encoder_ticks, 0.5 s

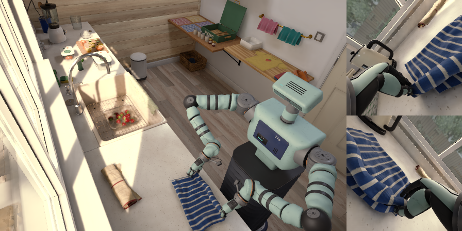R joints 72 57 -98 129 46 -90 134, 406 -150 941, 9 0 -100, 100 0 9, 24, tips 13 21 104, 18 58 105, 3 58 105. L joints 89 52 -107 128 55 -86 140, 423 122 977, 9 0 -100, -100 0 -9, 0, tips 12 -31 105, 18 -41 105, 4 -40 106. Torso joints 338. Base. Camera 938 397 2063, -41 -62 -67, -86 51 6
2865,2692,938,3516,2571,1029,3572,24,13,21,104,18,58,105,3,58,105,3062,2636,832,3500,2670,1071,3645,0,12,-31,105,18,-41,105,4,-40,106,338,0,0,2048

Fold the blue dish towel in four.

2864,2696,939,3518,2571,1029,3569,22,13,23,104,18,57,105,3,55,105,3062,2636,832,3500,2670,1071,3645,0,15,-56,94,16,-26,98,4,-31,101,338,0,0,2048
